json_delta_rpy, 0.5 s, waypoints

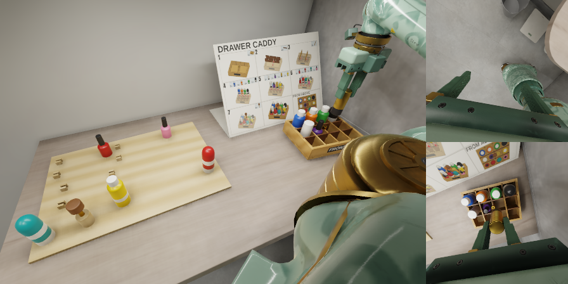R 183 -705 1008, 0 0 -100, -59 -81 0, 28. L 362 317 997, 0 1 -100, -18 -98 -1, 110. Base. Head -52 42. Camera 158 -66 1285, 46 -58 -67, -78 -62 0

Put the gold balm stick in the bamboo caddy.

{"right": {"position": {"x": -3.5, "y": -8.3, "z": 1.2}, "rotation": {"roll": -0.7, "pitch": -0.1, "yaw": -0.1}, "grip": 0.00}, "left": {"position": {"x": 0.3, "y": 0.3, "z": -0.2}}, "base": {"forward": 0.2, "left": -0.2, "turn_left": 0.0}}
